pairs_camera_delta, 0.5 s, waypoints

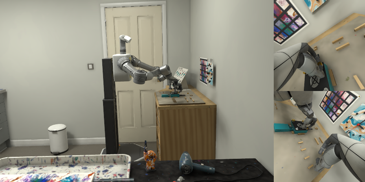R 350 -18 2268, 4 98 18, 83 -14 54, 6, tips 17 35 122, 18 67 124, 7 47 80, -10 44 71. L 439 18 2491, 5 98 19, -99 8 -13, 1, tips 18 -40 122, 18 -69 124, 7 -47 78, -11 -44 69. Base. Camera 1437, -4 -98 -18

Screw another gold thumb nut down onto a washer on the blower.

R: position x=+0 y=+0 z=+0 grip=-1 thumb thumb_x=+0 thumb_y=+0 thumb_z=+0 index index_x=+0 index_y=+0 index_z=+0 middle middle_x=+0 middle_y=+0 middle_z=+0 ring ring_x=+0 ring_y=+0 ring_z=-1 | L: position x=+3 y=+0 z=+1 rotation rx=+2.4 ry=+45.0 rz=+8.5 grip=-1 thumb thumb_x=+0 thumb_y=-8 thumb_z=-3 index index_x=+1 index_y=+8 index_z=-3 middle middle_x=+0 middle_y=+0 middle_z=-6 ring ring_x=+0 ring_y=-1 ring_z=-6 | base forward=+0 left=+0 turn_left=+0.0
